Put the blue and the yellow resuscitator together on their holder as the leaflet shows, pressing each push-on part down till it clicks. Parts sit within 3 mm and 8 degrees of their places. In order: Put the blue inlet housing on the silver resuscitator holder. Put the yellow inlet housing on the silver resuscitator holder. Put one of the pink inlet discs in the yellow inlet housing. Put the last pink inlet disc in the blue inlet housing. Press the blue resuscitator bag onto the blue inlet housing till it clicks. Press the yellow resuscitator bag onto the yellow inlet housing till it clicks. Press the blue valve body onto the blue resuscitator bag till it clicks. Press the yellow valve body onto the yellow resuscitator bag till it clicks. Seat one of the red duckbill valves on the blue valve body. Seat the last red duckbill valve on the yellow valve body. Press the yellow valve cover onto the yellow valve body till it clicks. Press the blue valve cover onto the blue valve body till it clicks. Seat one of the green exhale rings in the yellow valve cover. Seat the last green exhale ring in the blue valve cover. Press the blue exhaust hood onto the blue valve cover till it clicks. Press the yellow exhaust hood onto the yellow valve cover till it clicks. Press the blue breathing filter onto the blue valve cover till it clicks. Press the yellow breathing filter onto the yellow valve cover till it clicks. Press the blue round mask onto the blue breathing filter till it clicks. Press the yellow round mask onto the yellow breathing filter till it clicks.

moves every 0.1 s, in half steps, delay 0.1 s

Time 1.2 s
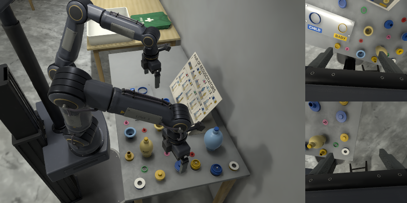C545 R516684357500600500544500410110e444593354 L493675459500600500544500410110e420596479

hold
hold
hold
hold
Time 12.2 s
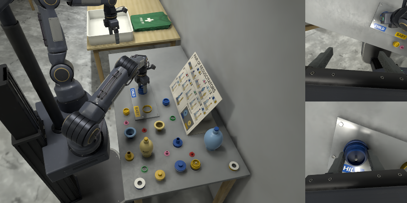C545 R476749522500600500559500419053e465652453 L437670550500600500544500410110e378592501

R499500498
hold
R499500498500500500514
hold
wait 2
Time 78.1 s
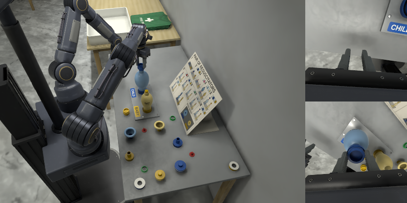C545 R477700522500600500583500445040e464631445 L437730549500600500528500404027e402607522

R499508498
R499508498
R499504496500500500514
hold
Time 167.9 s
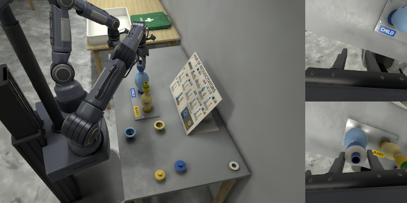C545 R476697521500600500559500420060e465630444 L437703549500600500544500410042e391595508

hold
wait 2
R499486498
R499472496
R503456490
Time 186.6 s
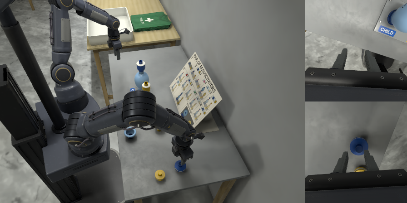C545 R528737385500600500544500410038e487617359 L437703549500600500544500410042e391595508

hold
hold
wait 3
R498498501
hold
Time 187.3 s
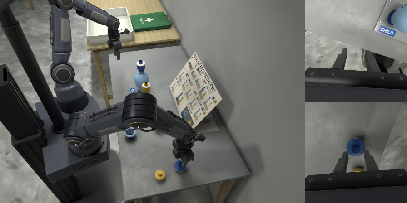C545 R529738383500600500544500410038e487618359 L437703549500600500544500410042e391595508

hold
hold
R498510499
R498522499
R498534499
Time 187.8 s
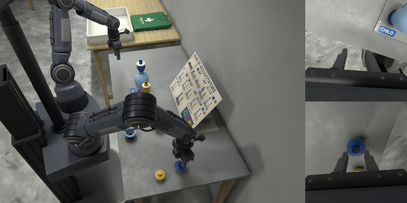C545 R529739384500600500544500410038e487618359 L437703549500600500544500410042e391595508

R500536500
R500530500
R500518500
hold
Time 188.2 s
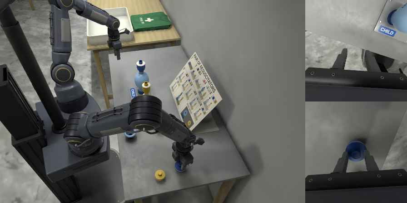C545 R529746384500600500544500410038e491623360 L437703549500600500544500410042e391595508

hold
R498498499
R498500499500500500471
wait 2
R498498499
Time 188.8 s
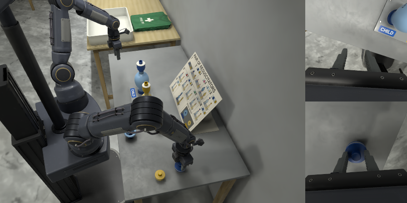C545 R529747384500600500544500410038e492623360 L437703549500600500544500410042e391595508

hold
hold
hold
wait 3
R498484499
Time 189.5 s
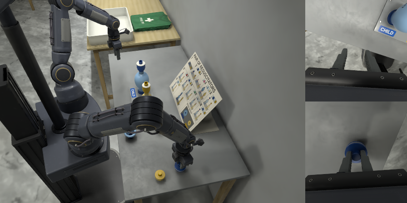C545 R529747384500600500544500410020e492623360 L437703549500600500544500410042e391595508

R497468503
R493444517
R485426533500498500500
R477418554
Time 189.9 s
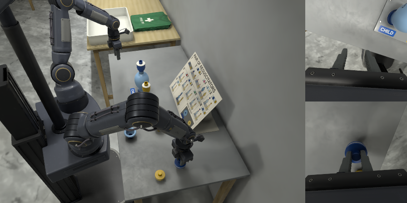C545 R528739386500600500544500410020e489619360 L437703549500600500544500410042e391595508

R470418571500498500500
R465428582501498498500e468462520
R464434586
R463440591502498499500
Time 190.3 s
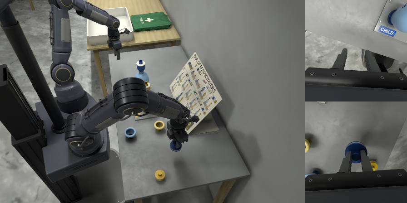C545 R522723401502600500545500411020e480609364 L437703549500600500544500410042e391595508

R462444595502496499500
R462448595502496499500
R461448597503496497500
R461450597503496497500
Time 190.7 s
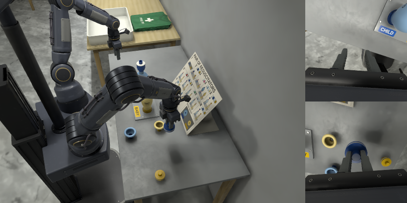C545 R514712421503600502547500412020e476604371 L437703549500600500544500410042e391595508

R461450599501496496500
R461452597501496496500
R461450597503494497500
R462448595503494497500
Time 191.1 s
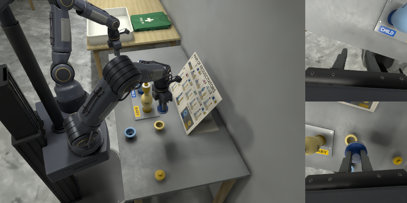C545 R506701441506600503550499413020e473601379 L437703549500600500544500410042e391595508

R462444593504494495500
R463442591504494495500
R462440593504494495500
R462442593503496497500e498506551
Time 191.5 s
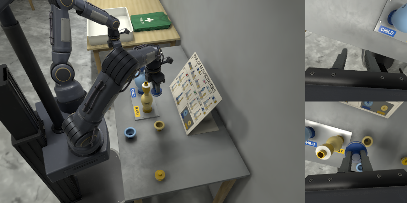C545 R499690461509599505554499416020e471600388 L437703549500600500544500410042e391595508

R462444595503496497500
R462448595503496497500
R461452597503496497500
R458458601503496497500
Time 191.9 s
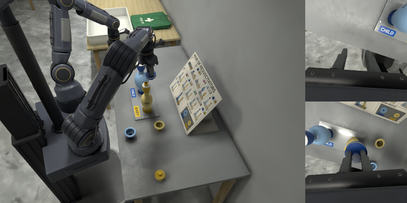C545 R491679481511599507556499417020e470602400 L437703549500600500544500410042e391595508

R461466599503496497500
R460474601503496497500
R458484601
R459498597503498497500
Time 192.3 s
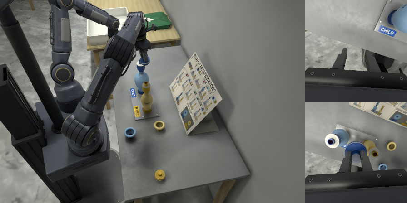C545 R482672503512599508558499419020e466607418 L437703549500600500544500410042e391595508

R465514584
R476530558502498499500
R486538538
R493534519
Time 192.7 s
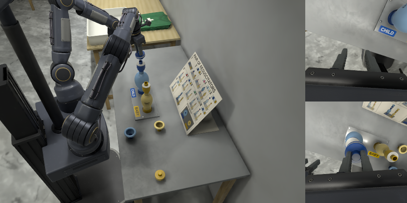C545 R476676519513599509559499419020e461615434 L437703549501600500544500410042e391595508

R496526505
hold
R499504496
hold
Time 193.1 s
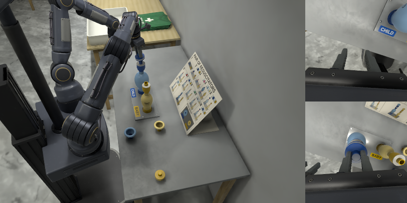C545 R475681521514599510559500420020e460618437 L437703549500600500544500410042e391595508

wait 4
R499498496
hold
R499498496
hold
hold
R497500495e507504498
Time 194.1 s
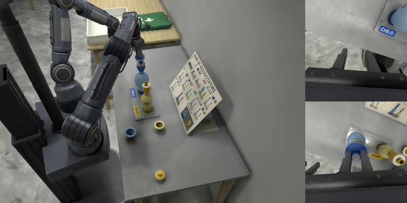C545 R475681521513599510559500420020e461618437 L437703549500600500544500410042e391595508

R497504495
R499504496
R499504498
R500502500
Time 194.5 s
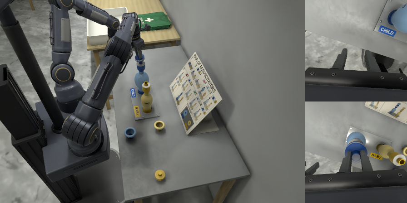C545 R475682520513599510559500419020e462618436 L437703549500600500544500410042e391595508

R504502501499500502500
R504500501496500507500
R504502501491500512500
R504504499488500515500
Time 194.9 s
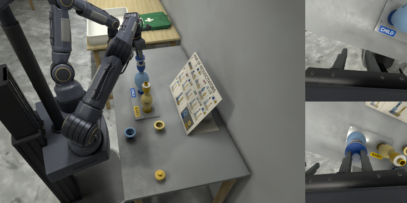C545 R476683521510599507559500419020e462620438 L437703549500600500544500410042e391595508

R502506499487500517500
R501502498492500512500
R499500498
hold
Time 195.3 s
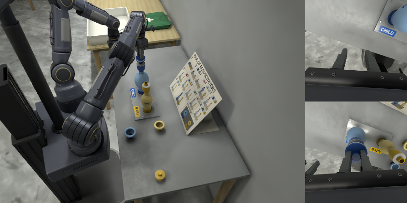C545 R476683521500600500559500420020e462628444 L437703549500600500544500410042e391595508

hold
R501508498
R499518498
R499522496
R499518496
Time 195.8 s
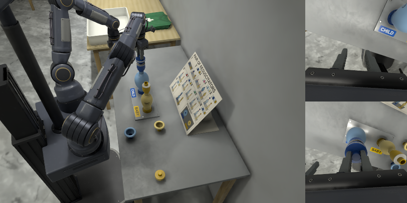C545 R476686521500600500559500420020e463628444 L437703549500600500544500410042e391595508

R499522498
R499528498
hold
hold
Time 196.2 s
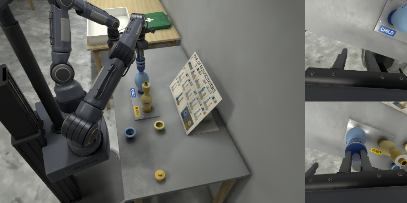C545 R476686521501600501559501420021e463628443 L437703549501600500544500410042e391595508

R501514498
R499500498
R499492496
R499486496
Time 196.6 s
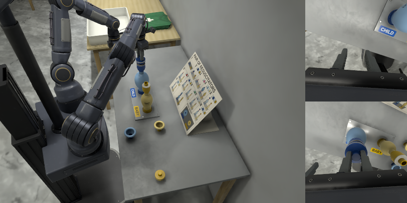C545 R477686521500600501559500420020e463628444 L437703549500600500544500410042e392595508

R499484496
hold
hold
hold
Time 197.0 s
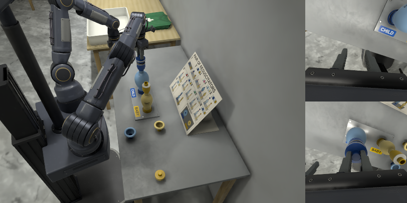C545 R477685521500600501559500420020e463628444 L437703549500600500544500410042e391595508

R499502498
R499508498
R499508496
R499504496500500500514
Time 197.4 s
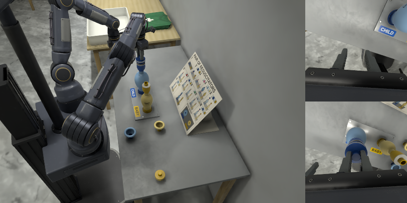C545 R476686522500600500559500420020e463628444 L437703549500600500544500410042e391595508

hold
hold
hold
hold
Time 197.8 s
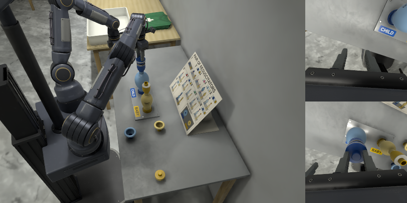C545 R477686521500600500559500420035e463628444 L437703549500600500544500410042e391595508

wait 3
R499486498
R499472496
R500458492
R500450484
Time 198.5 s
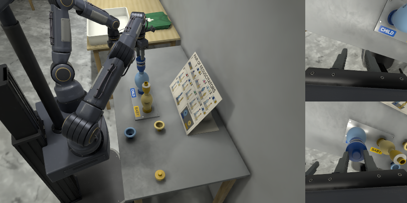C545 R476684521500600500559500420034e462628444 L437703549500600500544500410042e391595508

R503452466
R507460444500502500500
R512476418
R515490400500502500500e539438403
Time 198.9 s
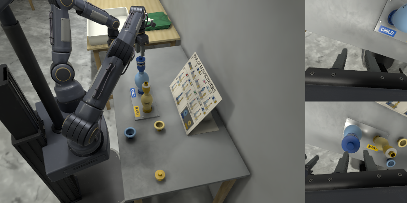C545 R477675515501600500559500419034e463621437 L437703549500600500544500410042e391595508

R517506393
R517518391499504502500
R517528393
R516536395498504499500
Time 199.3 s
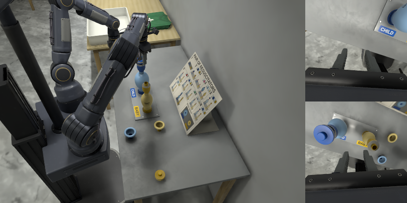C545 R481676494500600501558500418034e470608416 L437703549500600500544500410042e391595508

R516542396
R517548399500504500500
R516550403499504502500
R517552401499504502500
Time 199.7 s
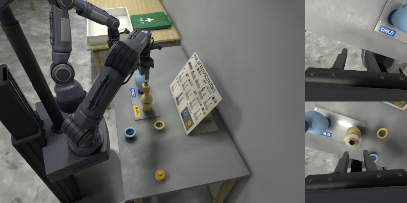C545 R485684473501600501556500417034e471602399 L437703549500600500544500410042e391595508

R516554403500504500500
R517552405500504500500
R516552405498506499500
R516550403
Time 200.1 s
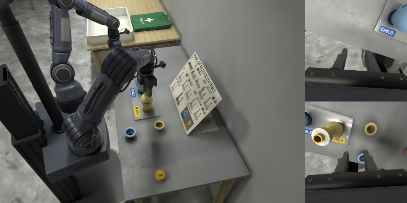C545 R489696453500600501553500415034e471600386 L437703549500600500544500410042e391595508

R517548399500504500500e498500446
R517546399500504500500
R517544401500506500500
R517544401
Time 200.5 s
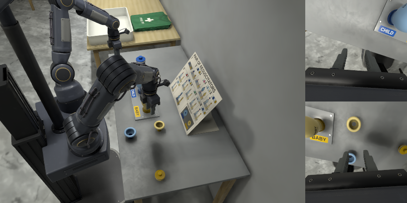C545 R492706433500600500550500414034e470599375 L437703549500600500544500410042e391595508

R517546401500504500500
R515548398500504500500
R516548403500504500500
R516550403
